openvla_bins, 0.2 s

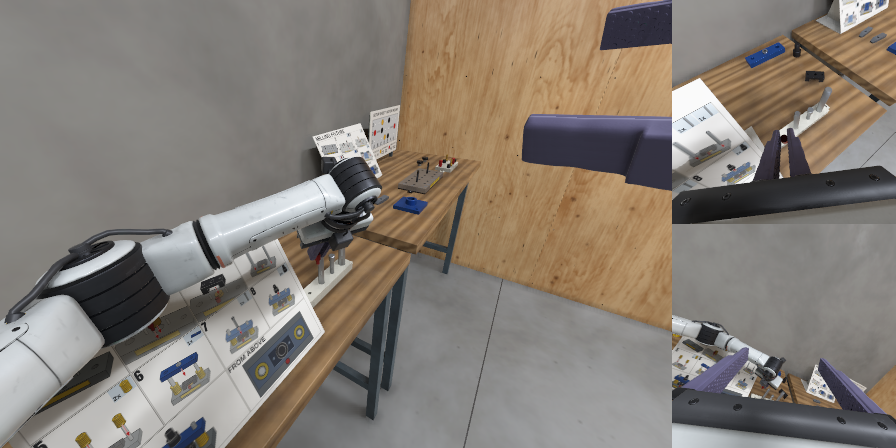R 156 -90 175, -67 -28 68, 65 -67 36, 128. L -41 60 625, -26 44 86, 89 -24 39, 12. Base. Head 5 28. Camera 1399, 0 -88 -47

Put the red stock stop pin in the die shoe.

128 128 128 128 128 128 255 116 100 107 131 131 129 0 128 128 128 128 128
